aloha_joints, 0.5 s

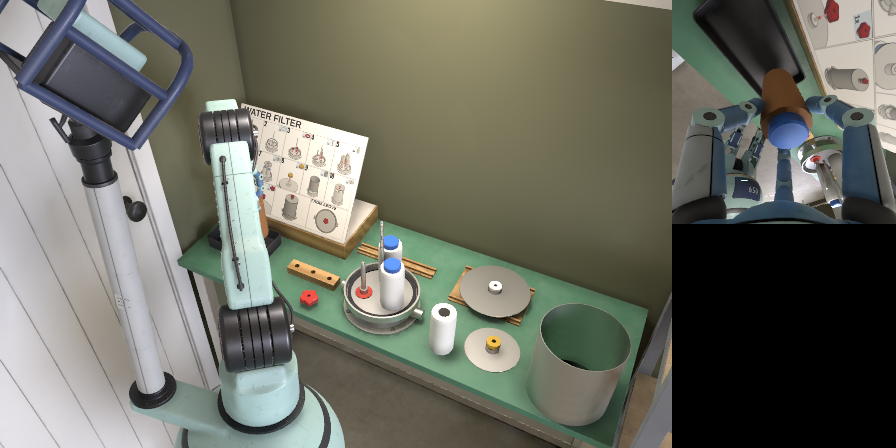R joints -33 43 73 -15 61 112, 511 292 182, 4 -16 -99, 32 -93 16, 54, tips 0 -33 146, 31 18 147, -31 18 146. Torso joints 279. Base. Camera -605 -400 1203, 70 28 -65, 33 -94 -5
[-0.575, 0.742, 1.279, -0.260, 1.071, 1.947, 0.38, 0.000, -0.033, 0.146, 0.031, 0.018, 0.147, -0.031, 0.018, 0.146, 0.279, 0.000, 0.000, 0.000]

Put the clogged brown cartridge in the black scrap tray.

[-0.597, 0.804, 1.184, -0.254, 1.098, 1.960, 0.27, 0.000, -0.019, 0.142, 0.009, 0.008, 0.139, -0.010, 0.008, 0.139, 0.279, 0.000, 0.000, 0.000]
